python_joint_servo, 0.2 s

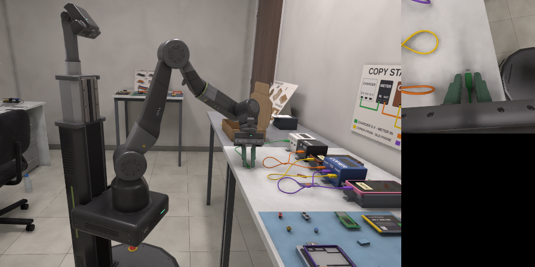R joints -40 29 92 -30 74 124, 492 147 16, 17 -49 -85, -95 -31 0, 21. Torso joints 277. Base. Camera 596 -755 382, -31 91 -27, 94 33 4
arm.servo_j([-0.696, 0.511, 1.597, -0.528, 1.291, 2.165])
arm.gripper.move(0.021)
torso.move(0.277)
base.move(0.000, 0.000, 0.000)

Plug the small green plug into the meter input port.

arm.servo_j([-0.698, 0.514, 1.594, -0.530, 1.295, 2.167])
arm.gripper.move(0.000)
